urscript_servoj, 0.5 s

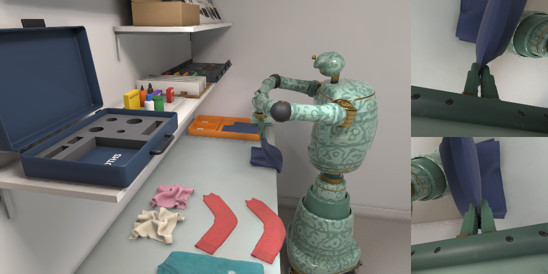R joints 105 22 -98 102 131 -97 18, 425 -40 990, -10 6 -99, 99 2 -10, 7. L joints 107 30 -100 107 133 -97 16, 424 89 993, -12 -6 -99, -99 -1 12, 7. Torso joints 316. Base. Camera 432 1607 1606, 19 -91 -38, -98 -20 0
servoj([1.8299, 0.3757, -1.7093, 1.7885, 2.2910, -1.7006, 0.3148]) # right
rq_move(238) # right
servoj([1.8645, 0.5200, -1.7441, 1.8702, 2.3202, -1.6980, 0.2771]) # left
rq_move(240) # left
set_torso([0.316])
set_base([0.000, 0.000, 0.0000])

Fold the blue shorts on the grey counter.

servoj([1.7799, 0.3549, -1.7132, 1.6954, 2.2946, -1.7100, 0.2470]) # right
rq_move(244) # right
servoj([1.8151, 0.4960, -1.7483, 1.7810, 2.3182, -1.7041, 0.2165]) # left
rq_move(241) # left
